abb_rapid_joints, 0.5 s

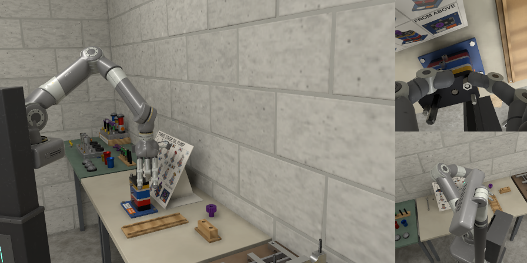R joints 20 53 -61 118 48 60 24, 223 -440 143, 0 0 -100, -93 -35 0, 19, tips 0 -22 157, 30 123 158, 0 20 160, -30 123 159. Torso joints 867. Base. Camera -1094 -1045 645, 94 27 -21, 27 -96 -3
MoveAbsJ [20.2,53.2,-61.4,118.1,47.5,60.1,23.8], vmax, fine, tool0;
g_MoveTo 19.0;
Set_thumb [0.0,-22.1,157.4];
Set_index [30.3,123.3,158.4];
Set_middle [0.0,20.3,160.4];
Set_ring [-30.3,122.8,158.8];
Set_torso [867.5];
Set_base [0.0,0.0,0.0];

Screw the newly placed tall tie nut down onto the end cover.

MoveAbsJ [20.3,51.3,-61.6,122.1,48.7,57.9,21.1], vmax, fine, tool0;
g_MoveTo 16.7;
Set_thumb [0.0,-22.3,157.4];
Set_index [30.3,125.3,156.4];
Set_middle [0.0,18.4,159.3];
Set_ring [-30.3,125.3,156.3];
Set_base [0.2,0.0,0.0];
